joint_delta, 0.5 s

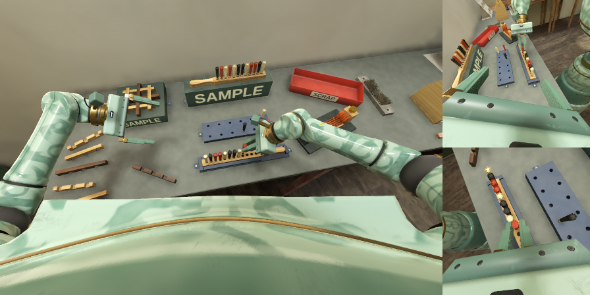R joints 36 42 -68 101 -127 59 -57, 375 -99 99, 7 56 -82, 100 -7 4, 14. L joints 9 40 -9 100 130 -94 109, 391 208 241, 7 -89 -44, -92 11 -38, 110. Torso joints 511. Camera 85 -1 678, 45 -1 -90, -1 -100 0

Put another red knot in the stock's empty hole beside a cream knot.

R493498498492502491493498
